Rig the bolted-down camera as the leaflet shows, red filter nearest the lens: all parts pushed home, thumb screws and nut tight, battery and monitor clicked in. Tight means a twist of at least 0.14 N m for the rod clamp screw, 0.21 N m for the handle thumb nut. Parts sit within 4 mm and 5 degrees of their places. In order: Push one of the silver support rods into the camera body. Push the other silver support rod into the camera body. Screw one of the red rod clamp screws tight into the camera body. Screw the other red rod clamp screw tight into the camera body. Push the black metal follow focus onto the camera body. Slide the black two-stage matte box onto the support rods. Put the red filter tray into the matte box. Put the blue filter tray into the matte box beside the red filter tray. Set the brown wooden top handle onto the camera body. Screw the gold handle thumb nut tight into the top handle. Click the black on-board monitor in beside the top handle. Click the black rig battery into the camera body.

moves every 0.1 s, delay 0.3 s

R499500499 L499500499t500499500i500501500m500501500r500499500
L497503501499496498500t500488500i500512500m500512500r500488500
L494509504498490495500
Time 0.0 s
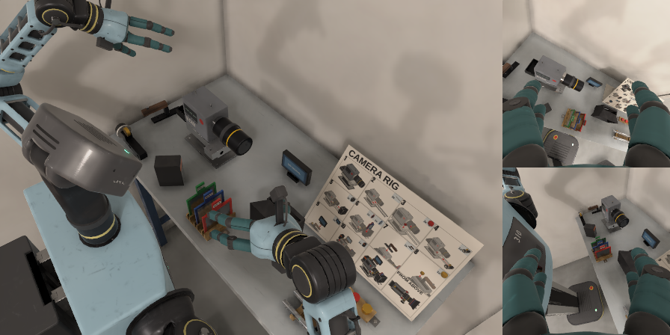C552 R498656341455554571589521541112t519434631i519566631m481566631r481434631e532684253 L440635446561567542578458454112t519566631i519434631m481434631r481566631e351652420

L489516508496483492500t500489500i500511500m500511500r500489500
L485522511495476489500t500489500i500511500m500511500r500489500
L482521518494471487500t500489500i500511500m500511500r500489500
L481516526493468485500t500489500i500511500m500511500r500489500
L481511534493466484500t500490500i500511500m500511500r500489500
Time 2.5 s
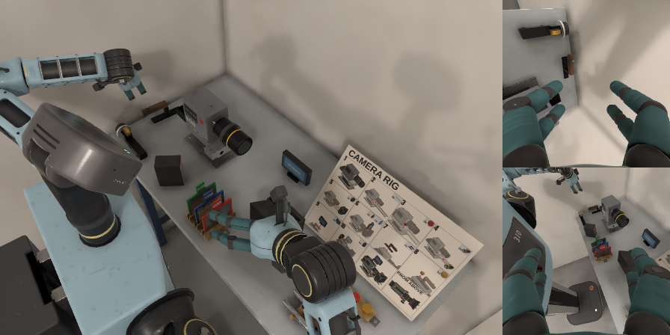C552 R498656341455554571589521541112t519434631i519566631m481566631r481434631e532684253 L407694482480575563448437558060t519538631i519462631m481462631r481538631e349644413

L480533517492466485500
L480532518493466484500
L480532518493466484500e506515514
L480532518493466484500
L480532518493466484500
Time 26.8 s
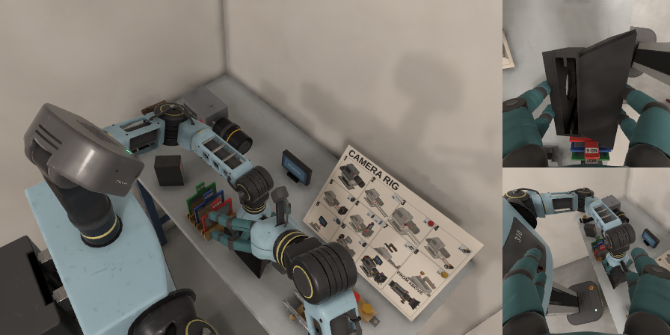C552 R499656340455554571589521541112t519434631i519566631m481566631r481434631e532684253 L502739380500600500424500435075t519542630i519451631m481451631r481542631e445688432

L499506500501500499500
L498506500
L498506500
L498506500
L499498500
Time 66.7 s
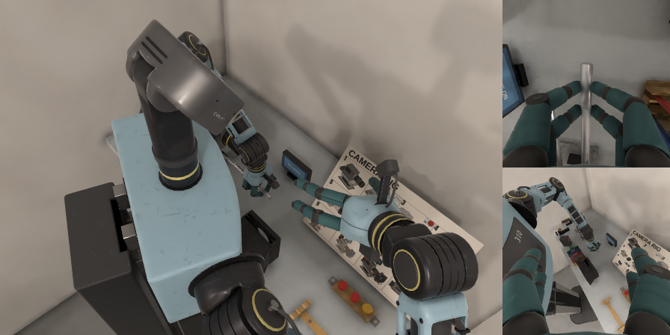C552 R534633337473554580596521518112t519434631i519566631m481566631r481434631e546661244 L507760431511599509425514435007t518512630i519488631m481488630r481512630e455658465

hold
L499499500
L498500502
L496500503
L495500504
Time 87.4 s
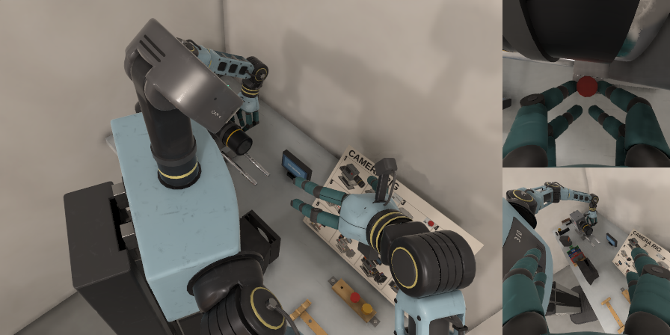C552 R534633338473554580596521518112t519434631i519566631m481566631r481434631e546661244 L491752492479595478428500570021t519520632i519482631m481487629r481511629e450661464

L502497495500522500500t500492497i500512495m500504498r500496498
L501496496500518500500i500512496m500503499r500497499
L500495497t500493498i500511496m500501500r500499500
L500495498500505500500m500499500
Li500511496r500502500
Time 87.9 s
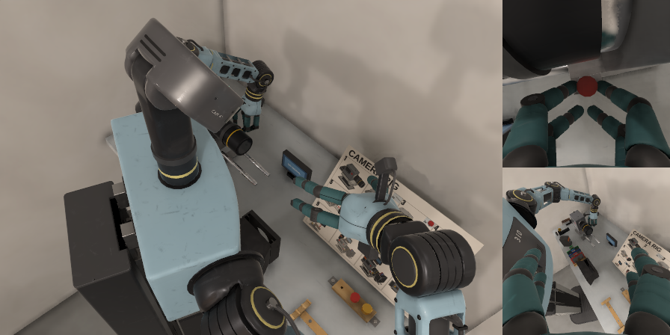C552 R534632338473554580596521518112t519434631i519566631m481566631r481434631e546661245 L492752491473595485452500588021t519519631i519482631m481489629r481509628e450660465

Lt500494499i500510497m500498501r500502501
Lt500495498i500509497m500497501r500503501
hold
Lt500496498i500507497m500497501r500503501
Lt500497500i500505499
L499500501t500499500i500502499m500501500r500500501
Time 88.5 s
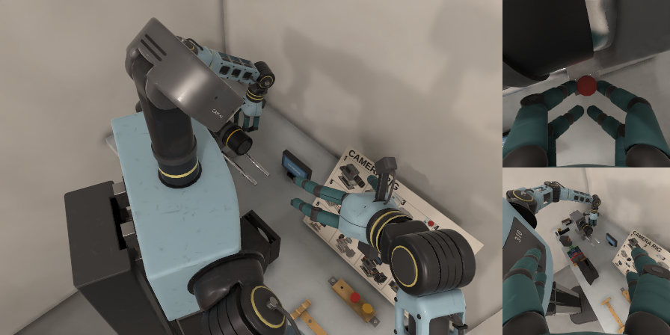C552 R534632338473554580596521518112t519434631i519566631m481566631r481434631e546661244 L492751490472595489464500593021t519519631i519482631m481489629r481509629e450660465

L497502503t500501500i500499500m500500499r500500499
L494503505
L491502507
L489501504500499500500t500499500
L487501501500498500500t500499500i500505499
L489501494500496500500i500508498
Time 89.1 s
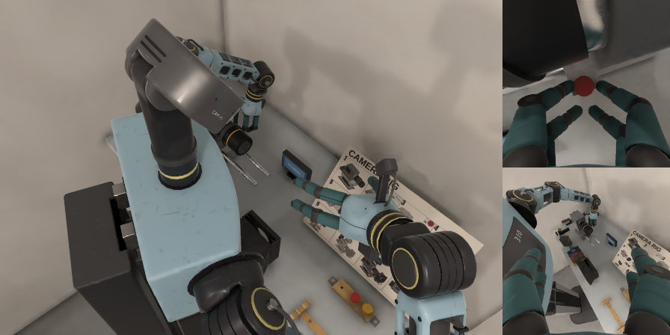C552 R534633338473554580596521518112t519434631i519566631m481566631r481434631e546661244 L492752491472595489464500593027t519520631i519477632m481487628r481511628e450660465

L495501488500496500500i500510498
L508500484500495500500i500510498
L519499484500495500500
L526499491500495500500i500502500
L527499500500495500500i500498501m500499501r500503501
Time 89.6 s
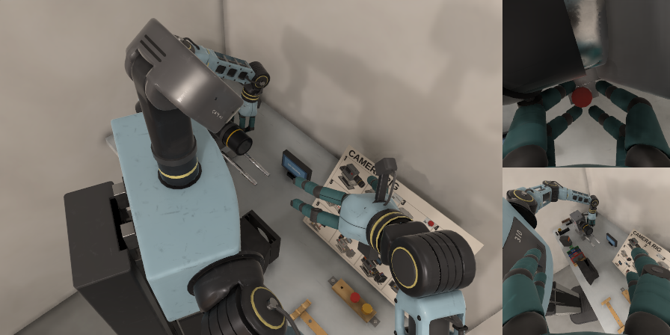C552 R534632338473554580596521518112t519434631i519566631m481566631r481434631e546661244 L489752491472595488460500592025t519519631i519479632m481487628r481511628e448659465

L523500513500495499500t499491499i500497501
L513500521500496499500t499486498r500502501
L496500522500497500500t499487497i500498500
L480499518t500497499m500498501r500502501
L471499508t500501500m500497502r500504502
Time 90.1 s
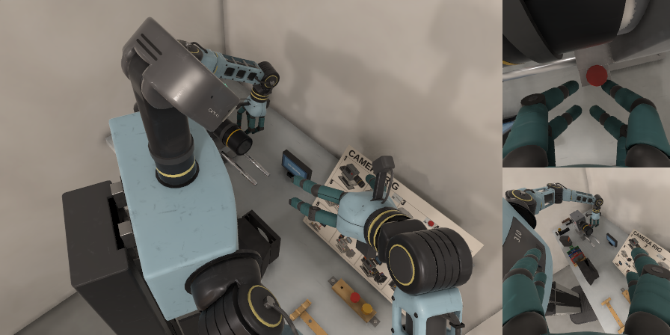C552 R534632338473554580596521518112t519434631i519566631m481566631r481434631e546661245 L497752491473595485453501588025t519523632i519482631m481486629r481513629e454662464

L471499497m500496502
L479499484t500502500i500501500m500497501r500503501
L485500475t500501500i500508498
L500500475i500514498
L515500480i500512498r500501500
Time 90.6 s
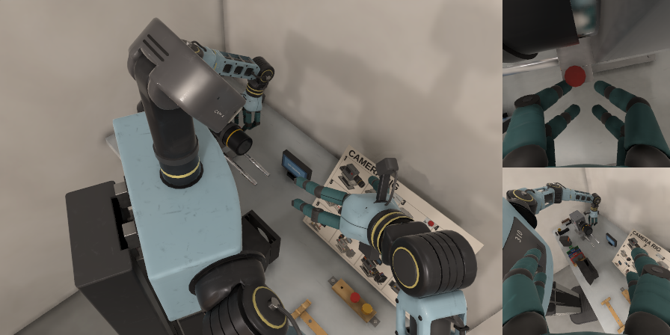C552 R535633338473554580596522518112t519434631i519566631m481566631r481434631e546661244 L492752495474595484451501587030t519518631i519471633m481483631r481516631e453662464

L526500491i500504499
L529500501i500499500
L524500512t499492498
L515500520t498487497
L496500521t499488497
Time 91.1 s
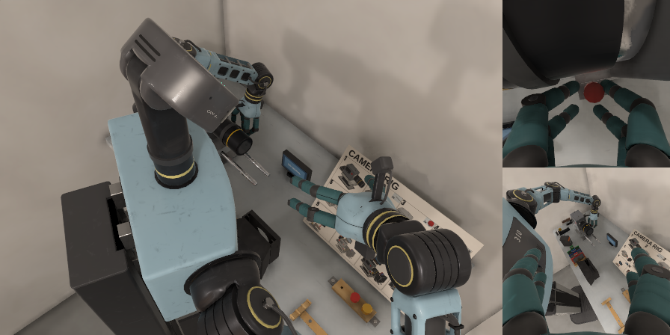C552 R533632338473554580596521518112t519434631i519566631m481566631r481434631e546661245 L492752488472595485451500587027t520527633i519484631m481482631r481518631e450661464

L480498518t500497499
L470498507t500501501
L471499497t500503501
L479500484
L484500475i500507499
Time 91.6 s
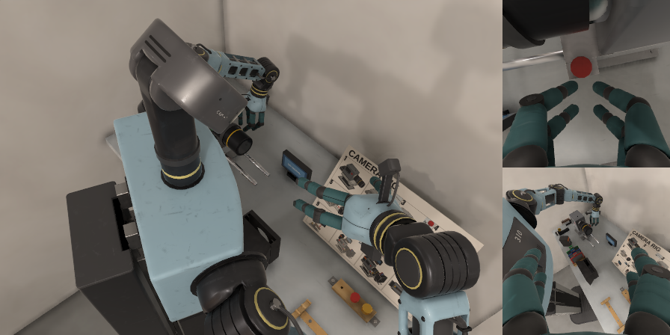C552 R535633338473554580596522518112t519434631i519566631m481566631r481434631e546661244 L496752495473595484452500588018t518516630i519482631m481482631r481518631e456664464

L499500474i500513498
L515500480i500512498
L526500491i500504499e520508499
L529500502i500499500
L525501513t499492498
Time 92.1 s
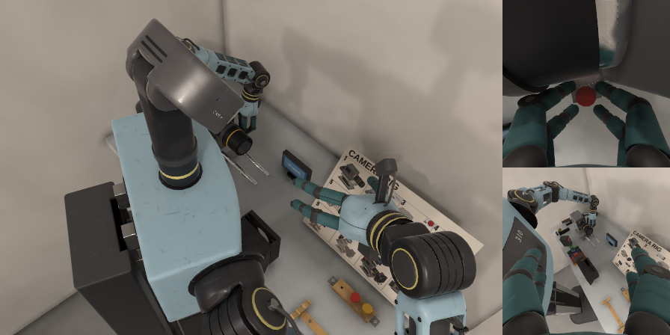C552 R534632338473554580596521518112t519434631i519566631m481566631r481434631e546661244 L490752489473595485451500587022t518519631i519481631m481482631r481518631e448659465

L515501520t499487498
L496500521t500488498
L480498517t500497500
L470498508t500502500
L471499497
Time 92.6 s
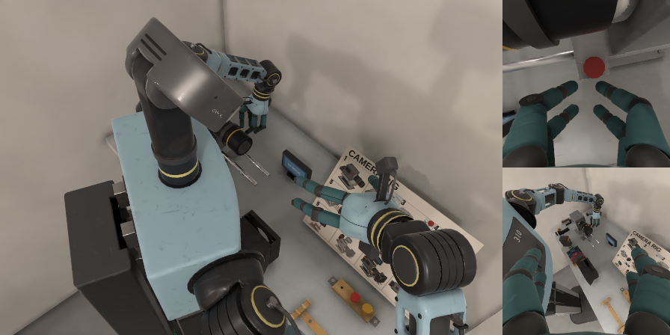C552 R535633338473554580596522518112t519434631i519566631m481566631r481434631e546661244 L498753493473595484452501588020t518518631i519482631m481482631r481518631e456663464

L479499484i500501500
L483500475i500508499
L489500479i500514498
Li500512498
L498500495i500504499
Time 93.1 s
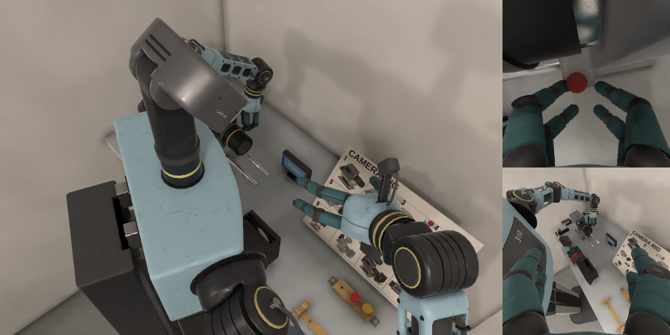C552 R535633338473554580596522518112t519434631i519566631m481566631r481434631e546661244 L491752494473595484451501587031t518518631i519471632m481482631r481518631e451661465

Lt501501501i500499500
Lm500498501
Lt501501501
L503500496
L513501492t501501500m500497501
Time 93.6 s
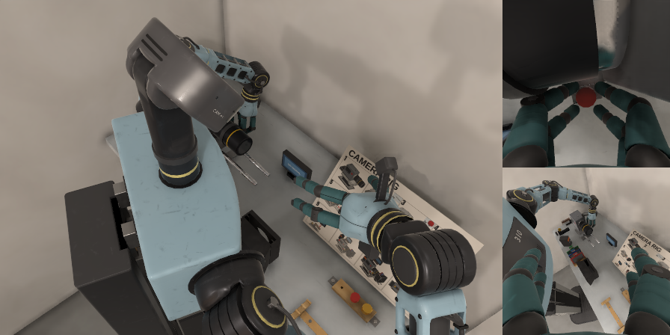C552 R534633338473554580596521518112t519434631i519566631m481566631r481434631e546661245 L489752490473595485452500588019t518518630i519483631m481483630r481518631e447659465

L522501492
L528500498m500499500
L527500507t499494499
L521500517t499488498
L506500521t499486497
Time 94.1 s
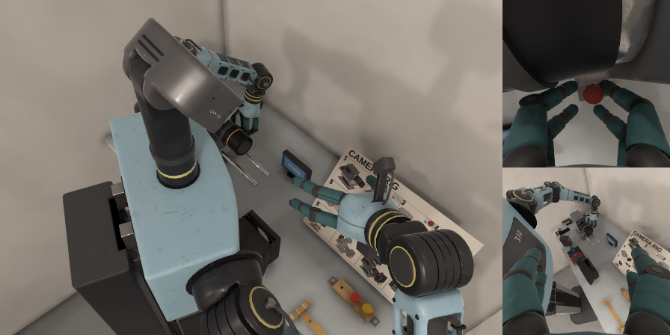C552 R533632338473554580596521518112t519434631i519566631m481566631r481434631e546661245 L492752488472595485451500587028t520526632i519482631m481481631r481518631e449660465

L488499521
L475498513t500499500
L469498502t500502501
L475499490t500503501
L481500478
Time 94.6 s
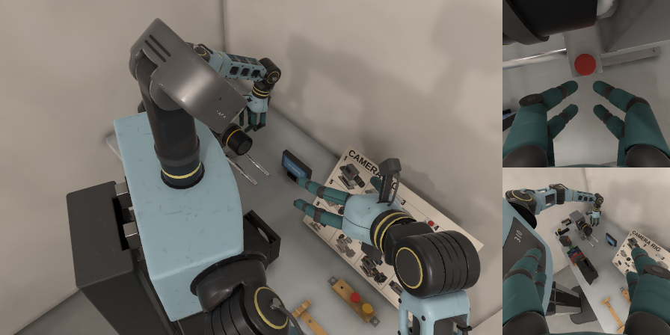C552 R535633338473554580596522518112t519434631i519566631m481566631r481434631e546661244 L496753495473595484452501588018t519516630i519482631m481481631r481518631e457664464

L492500473i500511498
L507500476i500514498
L521500485i500507499
L528501496i500502500
L528500508t499495499i500499500
